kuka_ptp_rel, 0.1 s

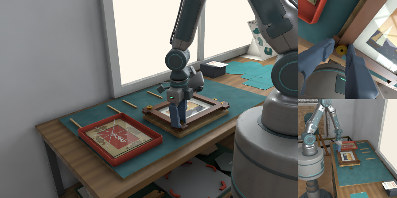R joints -34 25 137 -11 19 -166, 334 190 71, 2 -6 -100, 51 -86 6, 32. Torso joints 227. Base. Camera -416 672 557, 83 -39 -40, -45 -89 -6

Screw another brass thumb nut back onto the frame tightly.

PTP_REL {A1 -0.05, A2 0.03, A3 -0.05, A4 -0.02, A5 0.03, A6 0.06}
GRIP(17.0)
